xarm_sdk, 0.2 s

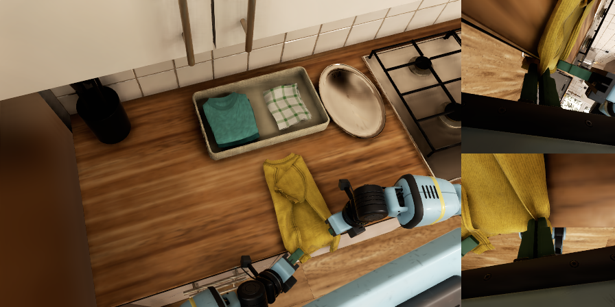R 463 -90 928, -3 17 -99, 12 -98 -17, 2. L 431 35 922, 38 -79 -49, 22 -43 87, 5. Base. Camera 330 266 1944, 40 -13 -91, -29 -96 1
right.set_servo_cartesian([463.1, -90.1, 927.7, -170.1, 0.6, 7.4])
right.set_gripper_position(16)
left.set_servo_cartesian([430.8, 35.0, 922.4, 119.0, 0.3, 25.9])
left.set_gripper_position(37)
base.move(0.0, 0.0, 0.0)

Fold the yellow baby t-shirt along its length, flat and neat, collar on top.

right.set_servo_cartesian([464.5, -92.3, 931.2, -169.1, 0.4, 7.4])
right.set_gripper_position(0)
left.set_servo_cartesian([430.9, 35.0, 922.3, 119.0, 0.3, 25.9])
left.set_gripper_position(18)
